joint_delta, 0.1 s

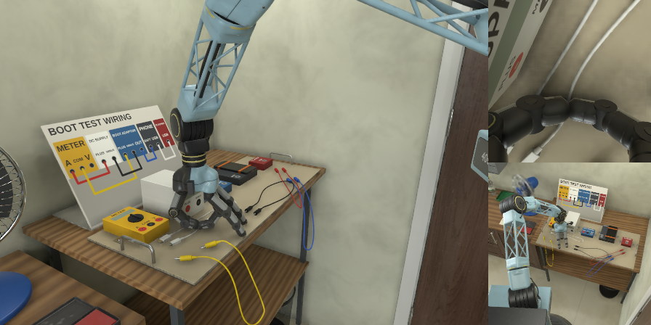R joints -15 63 -36 92 49 43 124, 761 -119 13, -3 -1 -100, -98 -20 3, 0, tips 0 -12 159, 30 113 166, 0 7 161, -30 113 166. Torso joints 597. Base. Camera 449 606 452, 24 -92 -32, -97 -26 0

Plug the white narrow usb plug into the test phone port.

R502499503501504494496500t500504497i500492505m500492495r500492505 B500500500
